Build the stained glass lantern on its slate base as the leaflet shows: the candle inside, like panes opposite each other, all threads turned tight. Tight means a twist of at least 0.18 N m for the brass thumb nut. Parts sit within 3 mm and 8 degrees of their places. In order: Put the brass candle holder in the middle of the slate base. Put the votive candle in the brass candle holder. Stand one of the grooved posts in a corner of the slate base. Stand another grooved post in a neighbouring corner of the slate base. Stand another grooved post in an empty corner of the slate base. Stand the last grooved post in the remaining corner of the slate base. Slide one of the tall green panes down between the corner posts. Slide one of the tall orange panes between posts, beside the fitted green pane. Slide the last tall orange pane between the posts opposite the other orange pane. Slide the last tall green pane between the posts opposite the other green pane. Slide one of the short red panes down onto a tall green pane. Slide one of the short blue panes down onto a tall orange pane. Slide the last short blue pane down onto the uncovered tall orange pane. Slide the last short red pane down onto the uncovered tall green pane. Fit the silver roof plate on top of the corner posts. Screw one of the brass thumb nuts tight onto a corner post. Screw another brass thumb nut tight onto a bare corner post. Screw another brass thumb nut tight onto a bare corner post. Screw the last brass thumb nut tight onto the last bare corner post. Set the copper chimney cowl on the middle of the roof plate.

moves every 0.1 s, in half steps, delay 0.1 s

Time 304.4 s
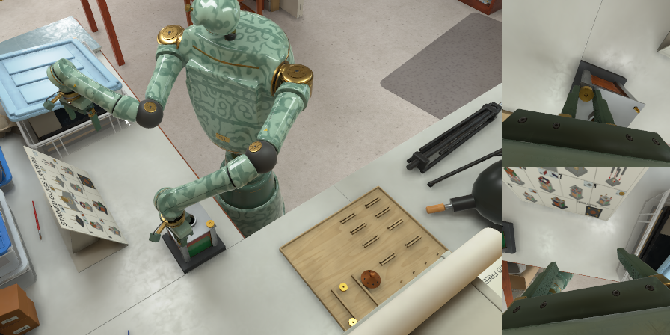C550 R344758518500600500413500549110e408732501 L432798422499600500449499586026e498721444

L503498501500610500500
L503498501500610500500
L503498501500610500500
L503498501497610499500
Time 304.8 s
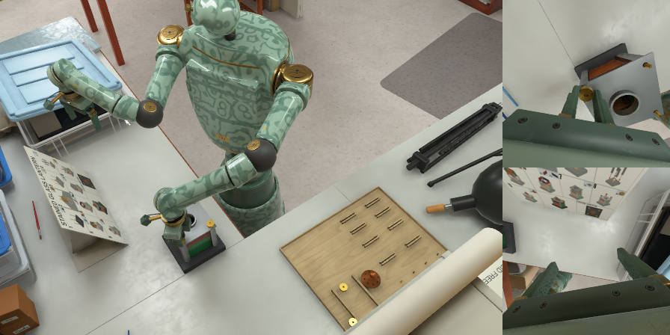C550 R344758518500600500413500549110e408732501 L432798422499600501529500596026e498720444

L503498501497610499500
L504498499500610500500
L504498499500610500500
L503498498500610500500
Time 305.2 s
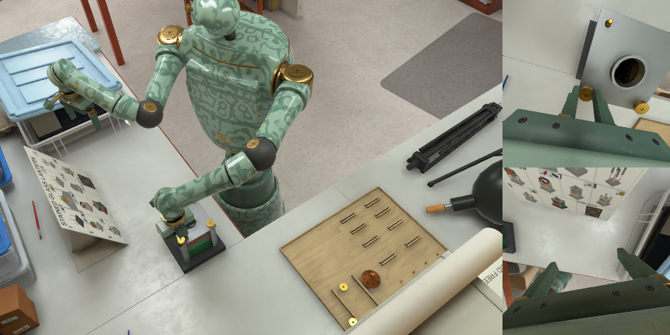C550 R344758518500600500413500549110e408732501 L432798423499600501590501544026e498719444

L502498499497610499500
L502498499497608499500
L502498499500600500500
L502498499500562500500
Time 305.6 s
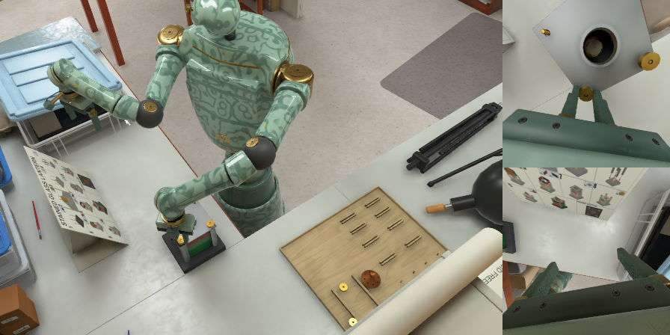C550 R344758518500600500413500549110e408732501 L432798423499600500594501466026e497718445

L502498499500522500500
hold
hold
L502498499500468500512
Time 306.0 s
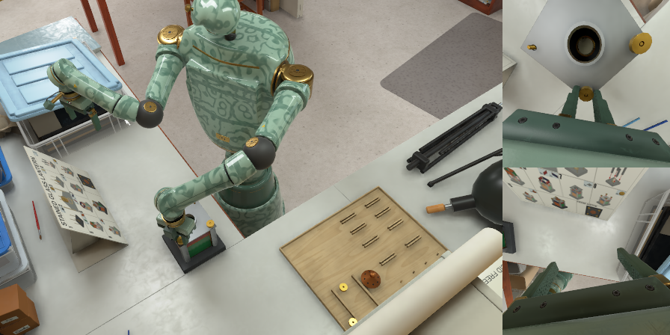C550 R344758518500600500413500549110e408732501 L432798423499600501590501457026e497718445

L502498499500432500500
L500498500500408500500
L501500502500396500500
L499500503500392500500
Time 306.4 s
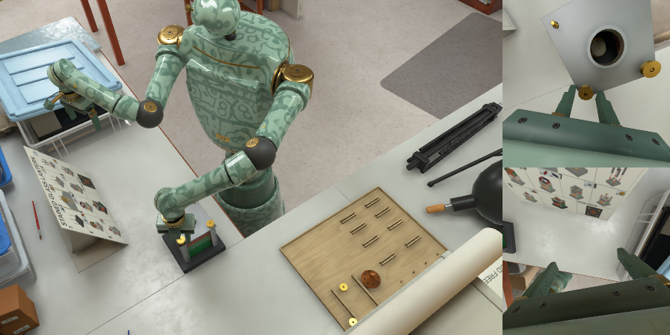C550 R344758518500600500413500549110e408732501 L432798422499600500598501518038e497718444

L501500502500390500500
L501498502500390500500
L501498502500390500500
L500498500500390500500
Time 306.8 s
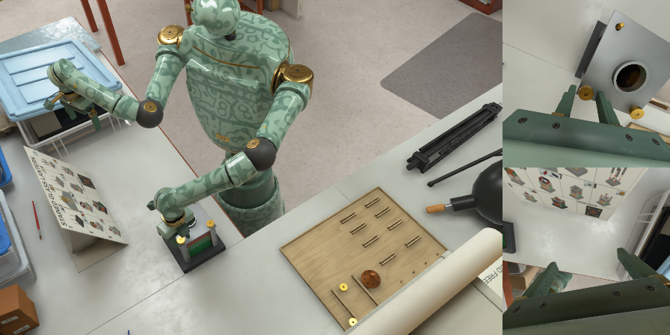C550 R344758518500600500413500549110e408732501 L433798422500600500554500584038e498719444

L500500500498388501500
L500500500498390501500
L501498502500390500500
L501498502500390500500
